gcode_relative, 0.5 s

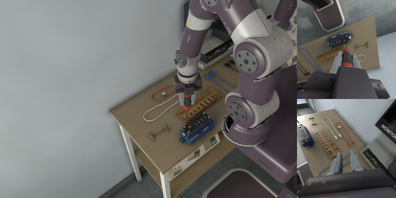R 409 -191 218, 52 53 -67, 84 -45 29, 26. L 316 179 231, 1 0 -100, 52 86 0, 30. Base. Camera -156 618 940, 60 -34 -73, -59 -80 -11

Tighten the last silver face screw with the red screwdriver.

T2 G91 G1 X3.9 Y14.1 Z-6.4 A-0.1 B0.1 C7.2 S0.3
